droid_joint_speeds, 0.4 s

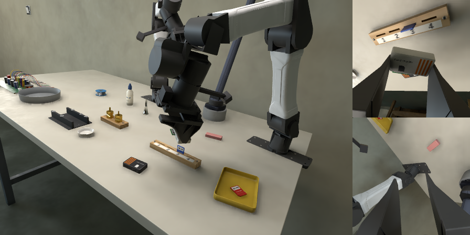R joints 52 -20 102 62 67 -101, 231 -34 251, 2 67 -74, -32 -70 -64, 40. L joints 19 19 88 63 74 -7, 384 143 96, 7 -31 -95, 47 85 -24, 54. Camera 774 456 335, -70 -61 -37, -68 73 10

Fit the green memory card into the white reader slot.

[0.00, 0.00, 0.00, 0.00, 0.00, 0.00, 0.46, -0.15, 0.25, -0.13, -0.08, 0.57, 0.96, 0.41]
